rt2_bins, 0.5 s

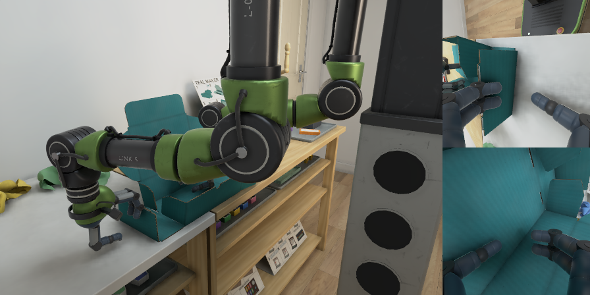R 435 -13 24, 32 59 -74, 34 66 67, 42, tips 0 -30 130, 12 29 131, -12 29 131. L 383 229 36, -1 -64 -77, 2 77 -64, 42, tips 0 30 129, 12 -29 130, -12 -29 130. Base. Camera -161 576 436, 58 -75 -32, -79 -61 -1

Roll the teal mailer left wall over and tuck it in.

0 128 128 128 128 128 128 136 128 127 127 128 128 128 128 128 128 134 95 120 122 129 129 171 128 128 128 128 128 128 128 128 128 128 128 128
